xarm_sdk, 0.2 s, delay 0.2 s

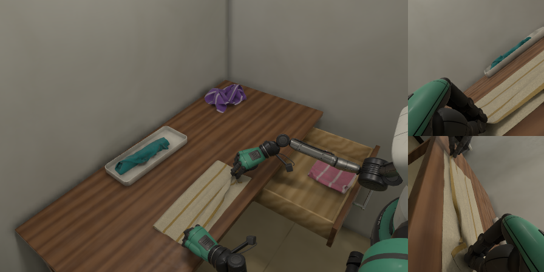R 616 -171 802, 49 15 -86, 35 87 35, 0, tips 13 45 124, 23 46 124, 6 53 127, -10 43 56, -22 42 51. L 596 161 806, 61 -11 -78, -77 14 -62, 0, tips 15 -43 125, 23 -52 126, 5 -47 124, -10 -43 56, -22 -42 51. Base. Camera 195 616 1708, 46 -63 -62, -83 -56 -4
right.set_servo_cartesian([615.9, -171.4, 802.1, 157.8, 21.6, 149.8])
right.set_gripper_position(0)
right.move_thumb(13.1, 44.9, 123.8)
right.move_index(22.7, 45.7, 124.0)
right.move_middle(6.0, 53.0, 126.5)
right.move_ring(-10.0, 42.6, 55.6)
right.move_little(-21.8, 41.5, 50.6)
left.set_servo_cartesian([595.7, 161.4, 806.1, -141.6, 0.1, -100.2])
left.set_gripper_position(0)
left.move_thumb(15.0, -43.0, 124.9)
left.move_index(23.0, -51.5, 126.0)
left.move_middle(5.5, -46.7, 124.5)
left.move_ring(-10.0, -42.8, 55.9)
left.move_little(-21.9, -41.9, 51.1)
base.move(0.0, 0.0, 0.0)

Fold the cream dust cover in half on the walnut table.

right.set_servo_cartesian([611.7, -177.4, 799.9, 157.9, 21.7, 149.7])
right.move_thumb(18.8, 71.7, 110.3)
right.move_index(19.6, 35.8, 119.3)
right.move_middle(4.8, 37.4, 117.8)
right.move_ring(-10.5, 42.1, 55.7)
right.move_little(-21.4, 41.5, 50.6)
left.set_servo_cartesian([588.5, 162.8, 806.4, -141.6, 0.2, -100.1])
left.move_thumb(18.3, -73.0, 110.0)
left.move_index(19.1, -34.0, 118.7)
left.move_middle(5.0, -35.4, 116.6)
left.move_ring(-10.0, -42.4, 55.9)
left.move_little(-21.2, -41.1, 51.7)
base.move(0.0, 0.1, 0.0)
